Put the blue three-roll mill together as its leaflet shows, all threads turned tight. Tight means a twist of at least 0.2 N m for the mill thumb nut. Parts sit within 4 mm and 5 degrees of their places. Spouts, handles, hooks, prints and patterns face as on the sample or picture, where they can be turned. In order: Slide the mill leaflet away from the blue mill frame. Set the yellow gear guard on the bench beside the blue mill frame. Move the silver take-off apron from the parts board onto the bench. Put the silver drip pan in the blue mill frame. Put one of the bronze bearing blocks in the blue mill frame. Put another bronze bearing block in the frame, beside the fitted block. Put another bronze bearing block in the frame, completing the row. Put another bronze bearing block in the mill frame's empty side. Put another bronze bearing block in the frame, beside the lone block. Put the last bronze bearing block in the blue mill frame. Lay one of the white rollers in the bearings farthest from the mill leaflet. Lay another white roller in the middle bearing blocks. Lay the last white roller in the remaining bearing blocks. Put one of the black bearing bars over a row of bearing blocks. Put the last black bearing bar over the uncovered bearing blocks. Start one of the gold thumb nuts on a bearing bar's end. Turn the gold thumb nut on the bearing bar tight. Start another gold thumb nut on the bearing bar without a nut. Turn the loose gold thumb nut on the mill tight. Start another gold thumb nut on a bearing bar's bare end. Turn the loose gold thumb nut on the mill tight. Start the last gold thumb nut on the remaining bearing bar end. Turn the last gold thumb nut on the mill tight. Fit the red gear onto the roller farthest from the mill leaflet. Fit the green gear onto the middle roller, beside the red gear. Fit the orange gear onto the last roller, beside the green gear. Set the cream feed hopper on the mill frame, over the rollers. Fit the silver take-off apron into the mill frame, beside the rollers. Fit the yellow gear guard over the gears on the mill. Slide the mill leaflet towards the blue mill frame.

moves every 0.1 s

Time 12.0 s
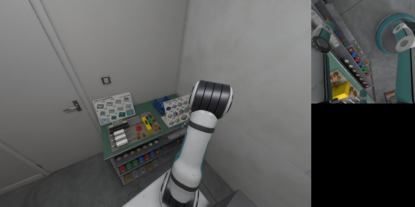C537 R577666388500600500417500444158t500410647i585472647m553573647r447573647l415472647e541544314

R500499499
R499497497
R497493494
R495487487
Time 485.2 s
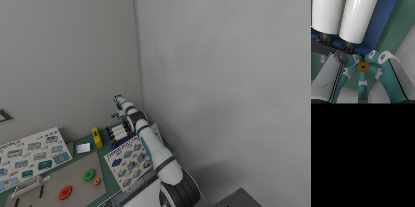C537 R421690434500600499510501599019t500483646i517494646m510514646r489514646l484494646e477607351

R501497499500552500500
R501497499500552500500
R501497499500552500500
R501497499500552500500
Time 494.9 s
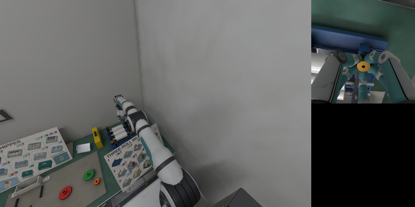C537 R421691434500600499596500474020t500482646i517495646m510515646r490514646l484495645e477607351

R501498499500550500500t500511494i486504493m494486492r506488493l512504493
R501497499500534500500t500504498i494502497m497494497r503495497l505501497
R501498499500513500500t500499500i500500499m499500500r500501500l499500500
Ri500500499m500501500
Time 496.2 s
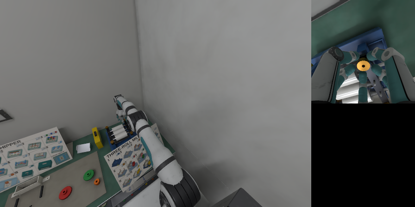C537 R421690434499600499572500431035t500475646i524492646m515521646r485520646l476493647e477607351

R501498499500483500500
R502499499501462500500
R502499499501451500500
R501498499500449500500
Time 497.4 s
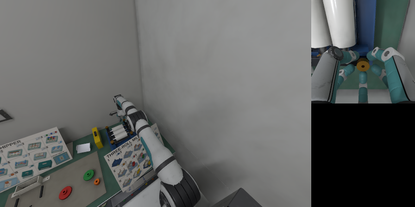C537 R421690434500600500526500597036t500474646i524492646m515521646r485521646l475492646e477607351

R502499499500449501500
R501498499500449500500
R501498499500448500500
R502499499500448500500
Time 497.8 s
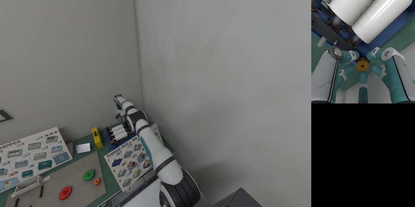C537 R421690434500600499449500586036t500474646i524492646m515521646r485521646l475492646e477607351

R502499499500448500500
R501499499500448500500
R501499499500449501500
R502499499500449501500
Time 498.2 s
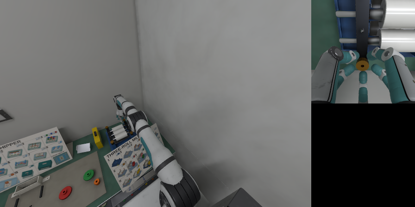C537 R421690434500600499403500524036t500474646i524492646m515521646r485521646l475492646e477607351

R502499499501448500500
R502499499501448500500
R501498499500449500500
R501499499500449500500
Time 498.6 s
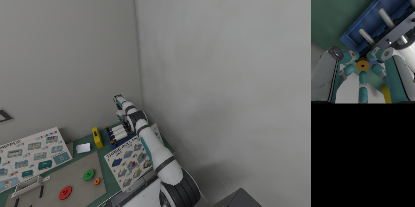C537 R421690434500600500415500447036t500474646i524492646m515521646r485521646l475492646e477607351

R501499499500448501500
R502499499500448501500
R502499499500448500500
R502499499500448500500
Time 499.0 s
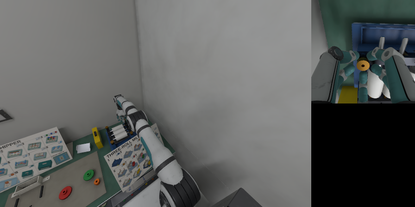C537 R421690434500600499478499402036t500474646i524492646m515521646r485521646l475492646e477607351

R501500499500449501500
R501499499501459501500
R502499499501479500500
hold
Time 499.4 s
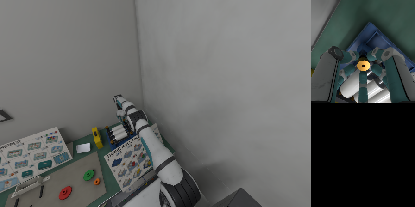C537 R421690434500600500535500406036t500474646i524492646m515521646r485521646l475492646e477606351

hold
Rt500502500i498501500m498498500r501498500l502501500
Rt500506500i495502500m496495500r503495500l506502500
Rt500509500i492503500m495493500r505492500l509503500
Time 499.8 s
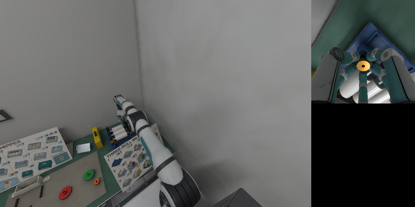C537 R421690434500600500535500407029t500477646i522493646m513518647r486518647l478493647e477606351

Rt500505500i496501500m497496500r503496500l504501500
Rt500504500i496501500m497496500r503496500l505501500
Rt500501499i497501498m498497498r502498498l503501498
Rt500506497i490503495m494492495r506492495l510503495
Rt500511494i485505491m490487491r509488491l515505491
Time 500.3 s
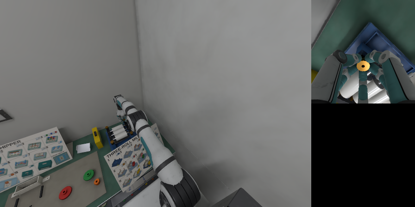C537 R421690434500600500535500406020t500482646i518494646m511515646r489514646l482494646e477606351

Rt500508495i488504493m493490493r507491494l512504493
Rt500508496i489503494
Rl511503494
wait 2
R501498499500521500500
R501498499500543500500
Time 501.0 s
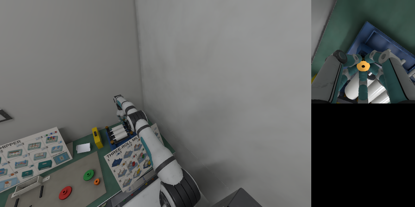C537 R421690434500600500514500401019t500482646i518494646m511514646r490514645l483495646e477606351

R501498499500551500500i488503494m491490493l512502494
R502498499500552500500t500510495i485504492m490488492r508489493l515503492
R502498499500552500500t500511494i483505491m489487491r509487492l517504491
R502498499500552500500
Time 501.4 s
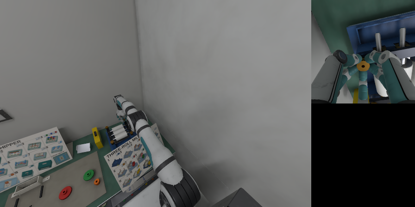C537 R421690434500600500439500421019t500482646i518495646m511514646r490513646l483495646e477607351

R501498499500552500500i484505491
R501498499500551500500
R502498499500551500500
R502498499500552500500
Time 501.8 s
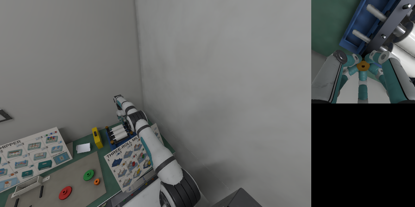C537 R421690434500600500401500488019t500482646i518495646m511514646r490513646l483495646e477607351

R502498499500552500500
R501498498500552500500
R501498498500552500500r510488491l517503490
R501498498500552501500
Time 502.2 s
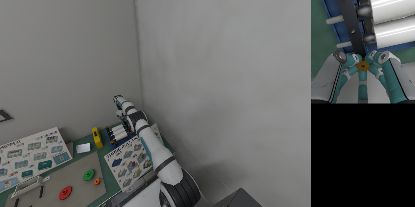C537 R421691434500600500422500563019t500482646i518495646m510514646r490513646l483495646e477607351

R501498498500552501500
R501498499499551500500
R501498499499551500500
R501498498500552500500i484503491r510489492
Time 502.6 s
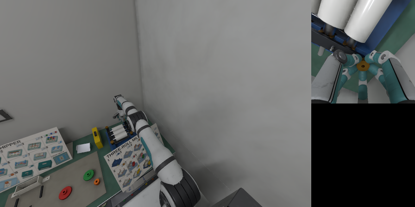C537 R421691434500600499490501600019t500482646i518495646m510514646r490513646l483495646e477608351

R501498498500552500500
R501498498500552500500
R500498498500552500500
R500498499500552500500
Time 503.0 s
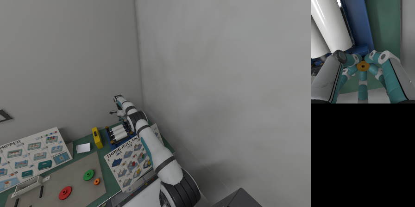C537 R421691434500600499565500576019t500482646i517494646m511514646r490513646l483495646e477607351

R500498499500552500500
R500498499500551500500
R500498499500551500500
R500498499501552500500
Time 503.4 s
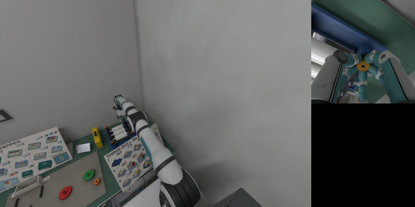C537 R421691434500600499600500507019t500482646i517494646m511514646r490513646l483495646e477608351

R500498499501552500500
R500498499500552500500
R501498499500552500500m489488491r509489492l516502491
R501498499500538500500t500505497i492502496m495494496r504494496l508501496
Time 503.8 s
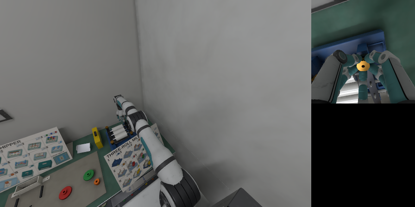C537 R421691434500600499577499436019t500482646i518494646m511514646r490514646l483495646e477607351

R501498499500516500500t500500499i499500500m500500501r500500501l500501500
Rt500499500i501500500m500501500r500501500l499500500
Rr500501500
Rt500499500i500500499m500500499r500500499l500499499
Rt500498500i501499499m500501499r499501499l499499499
Rt500495500i505498499m503505499r496505499l494498499
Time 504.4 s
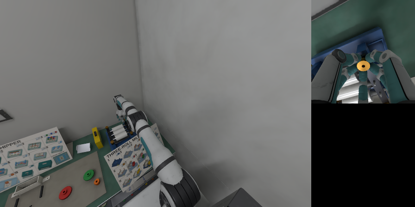C537 R421691434500600499572499431024t500480646i520494646m512516646r489516646l481494646e477607351

Rt500495500i506497500m504506499r495506500l494498500
Rt500496501i504498501m503504501r496505501l495498501
Rm501502501r498502501
Ri500500501
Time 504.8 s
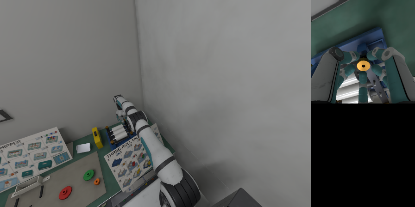C537 R421690434500600499572499431036t500475646i525492646m516521647r485521646l476492646e477607351

R501498500
R501498499500487501500
R502499499500466501500
R502498499501453500500
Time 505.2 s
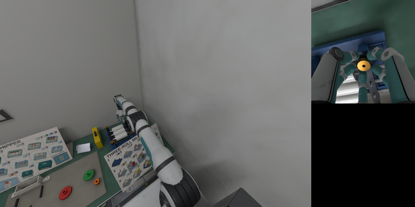C537 R421690434500600499587500450036t500474647i525492647m515521647r485521646l475492646e477607351

R502499499501449500500
R501499499500448500500
R502499499500448500500
R502499499500448501500
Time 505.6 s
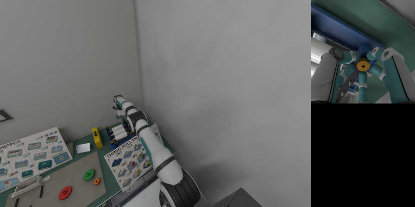C537 R421690434500600500596500527036t500474647i525492647m515521647r485521646l475492646e477607351

R501498499500448501500
R502499499500449500500
R502499499500449500500
R501499499500448500500
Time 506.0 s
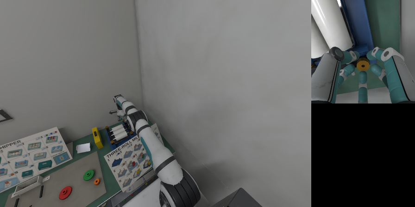C537 R421690434500600500548500588036t500474647i525492647m515521647r485521646l475492646e477606351

R501499499500448500500
R502499499500448500500
R502499499500449501500
R501499499500449501500
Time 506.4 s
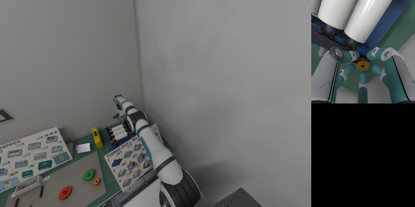C537 R421690434500600500471500596036t500474647i525492647m515521647r485521646l475492646e477607351

R501499499500448500500
R502499499500448500500
R502499499500448500500
R502498499500449500500
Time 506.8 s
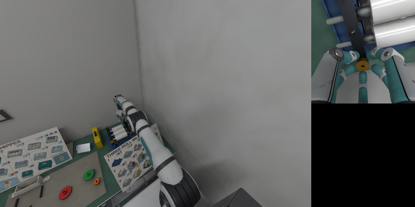C537 R421690434500600499411500546036t500474647i525492647m515521647r485521646l475492646e477607351

R501499499500449501500
R501499499500448501500
R502499499501448500500
R502498499501448500500
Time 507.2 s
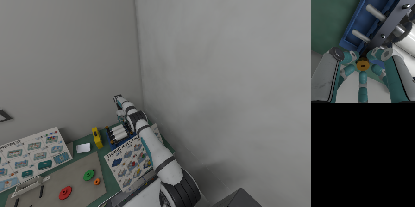C537 R421690434500600500405500469036t500474647i525492647m515521647r485521646l475492646e477607351

R501498499500448500500
R501499499500449500500
R502500499500449501500
R502499499500448501500
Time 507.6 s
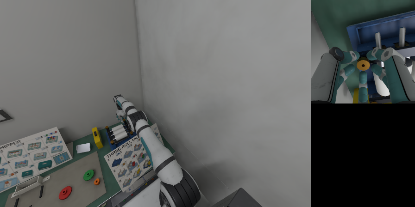C537 R421690434500600499456499410036t500474647i525492647m515521647r485521646l475492646e477607351

R502499499500448500500
R501499499500448500500
R501500499500455501500
R501499499500475501500
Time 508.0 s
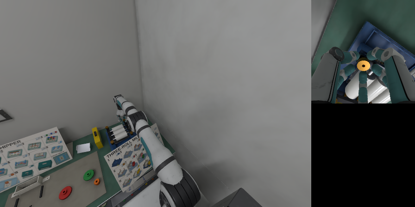C537 R421691434500600499530499404036t500474647i525492647m515521647r485521646l475492646e477608351

hold
R502499499
Rt500503500i497501500m499498500r501499500l502501500
R502499499501500500500t500505500i494502500m497495500r504496500l505502500
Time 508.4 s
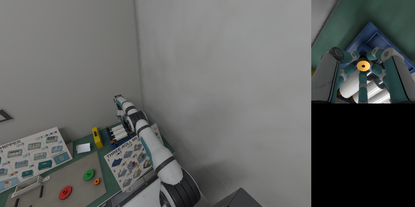C537 R421691434500600499536499407035t500475647i524492647m515521647r485521646l475492646e477607351

Rt500505500i495502500m495493500r505493500l508503500
R501498499500500500500t500505500i495502500m497496500r503496500l505501500
Rt500505500i495502500m497496500r503496500l505501500
Rt500502499i497501499m498498499r501498499l502500499
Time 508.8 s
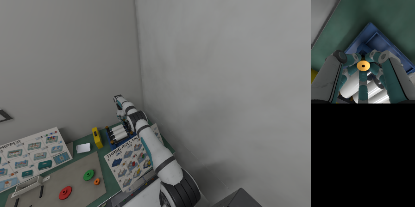C537 R421690434500600500536500407024t500480647i519494647m512516647r488516647l482494647e477607351

Rt500506497i491503495m494492495r506492495l508503496
Rt500510493i485505490m490486490r510486490l514505491
Rt500512493i484505490m490486490r510486490l515505491
Rt500508496i489504494m493490494r507490494l510503495
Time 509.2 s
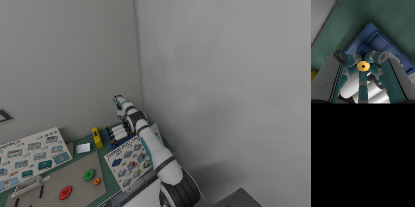C537 R421691434500600499536500407020t500481646i517494646m510515646r489515646l484495646e477607351

Rl509503495
Rt500507496
hold
R501498499500504500500
R501498499500517500500
R501498499500531500500
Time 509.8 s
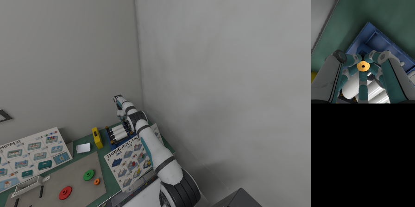C537 R421691434500600499525499403020t500482646i517494646m511514646r490515646l484495646e477607351

R501498499500543500500
R501498499500549500500t500509496i488506493m492489493r508488493l511503494
R501498499500551500500t500510495i486507491m491488491r509487491l513504493
R501498499500552500500t500511494i484508490m489486490r509486490l515504491
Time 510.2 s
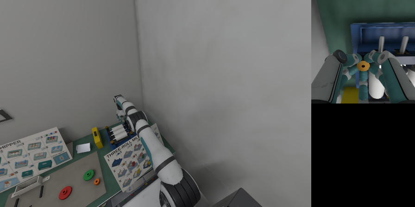C537 R421691434500600499455499411020t500482646i517494646m511514646r490515646l484495645e477607351

R501498499500552500500
R501498499500552500500i485508490
R501498499500552500500r509486491l514504492
R501498499500552500500
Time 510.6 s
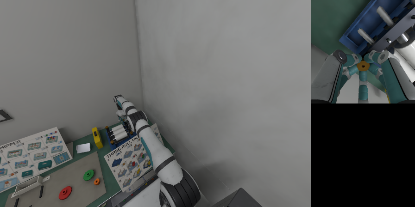C537 R421691434500600499405499470020t500482646i517494646m511514646r490514646l484495645e477607351

R501498499500552500500
R501498499500551500500
R501498498500551500500
R501498498500552500500
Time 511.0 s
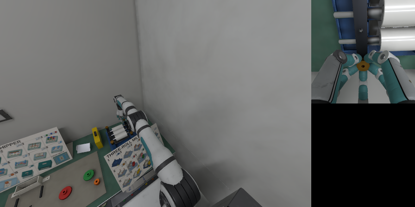C537 R421691434500600500412500547020t500482646i517493646m510514646r490514646l484495645e477607351

R501498499500552500500
R501498499500552500500
R501498498500552500500i486510491m489488491l515502492
R501498498500552500500
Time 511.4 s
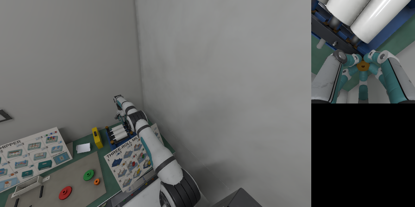C537 R421691434500600500472500596019t500482646i517493646m511513646r490515646l483496645e477607351

R501498499500552500500
R501498499500552501500i486512490r508485490l516500491
R501498499500552501500
R501498499500552500500i487513490m487489490r507484490l516498491
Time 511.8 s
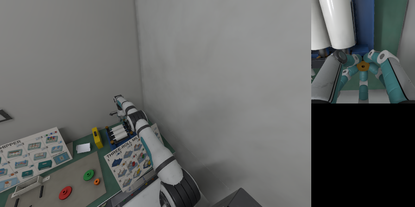C537 R421691434500600500548500588019t500482645i516492646m512512646r491515646l483497645e477607351

R500498499500553500500
R500498499500553500500i487515490m485490491r505483491l517496492
R501498499500552500500
R501498499500552500500i487516490m483492491l518492492
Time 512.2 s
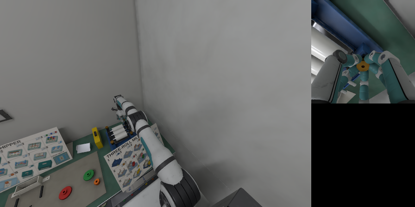C537 R421691434500600500596500527019t500482645i517496645m513511645r492516645l482499645e477607351

R501498499500550500500i487510491m482493491r503482491
R501498499500531500500m481494491l519490491
R501498499500511500500
Rm479495491r502482491l519489491
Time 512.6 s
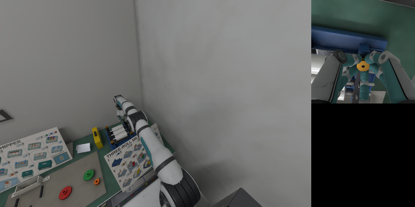C537 R421691434500600499598500482019t500482645i517495645m514511646r493515645l482499645e477608351

hold
Rt500508496i489507493m486494492r505488493l514497493
Rt500502499i497502499m495498498r501494498l502507499
Rt500499500i501499501m501500500r500499500l498506501
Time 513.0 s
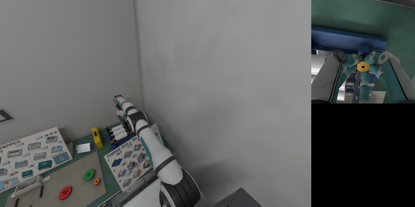C537 R421691434500600499598500481020t500482645i516496645m514511646r493517646l486489645e477608351

Ri501499500r500499499l497504500
Rt500499500i501500500m500501500r499499499
Rt500499500i501500499r499499499l498503499
Rt500497500i503500500m501503500r498501500l496503500
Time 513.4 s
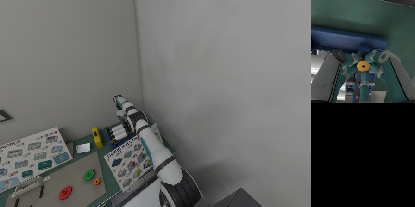C537 R421691434500600499598500481024t500480646i519494646m516512646r492518646l482494646e477608351

Rt500494500i506499500m502507500r495503500l493502500
Ri505498501m501509500r493504501l494499501
Rt500497501m500507500r495503501l496497501
Rt500499501m499504501r497501501
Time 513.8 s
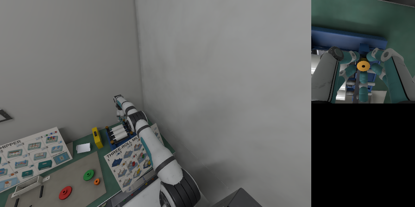C537 R421691434500600499598500480035t500475646i523493646m517520646r486521646l476494646e477608351

R501498499i501499500m499501500r499500500
R501498499500499501500
R502498499500489501500m499500500l500499500
R502498499500477500500
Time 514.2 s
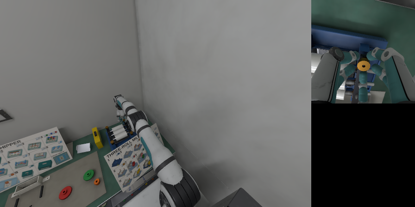C537 R421690434499600499599500487036t500474647i524492646m516521646r485521646l476493646e477607351

R502499499501467500500
R501500499501460500500
R501499499500457500500
R502500499500459500500
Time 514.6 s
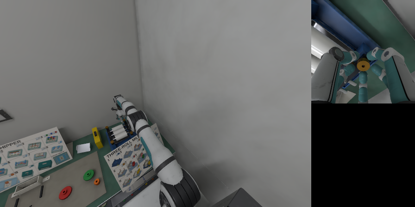C537 R421690434500600500590500544036t500474647i524492646m515521647r485521646l476492646e477607351

R502499499500475501500
hold
R502499499500499500500
Rt500502500i499500500m499499500r500499500l501500500
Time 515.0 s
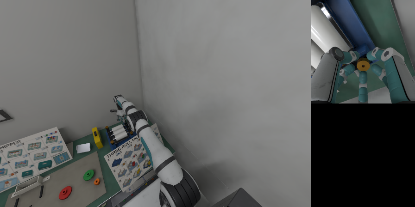C537 R421690434500600500578500563035t500474647i524492646m515521647r485521646l476492646e477606351

Rt500505500i495502500m497496500r502496500l504501500
R501499499t500505500i492503500m495493500r505493500l508503500
Rt500505500i495502500m497496500r503496500l504502500
Rt500505500i495502500m497495500r503496500l505502500
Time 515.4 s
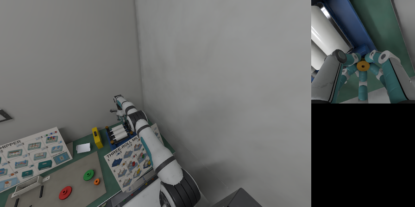C537 R421690434500600500578500563024t500480647i519494647m512517647r488516647l481494647e477607351

Rt500501499i498500499m499498499r501499499l501500499
Rt500504498i493502497m495493496r504494497l507502497
Rt500508495i487504493m491488492r508489493l513504493
Rt500510495i486505492m490487491r509487492l515505492
Rt500507496i489504494m492490493r507490494l511504494
hold
Rt500507496m492490493
Ri488504493r507490493l511505493
R501498499500501500500t500508496m491489493r508490493l512505493
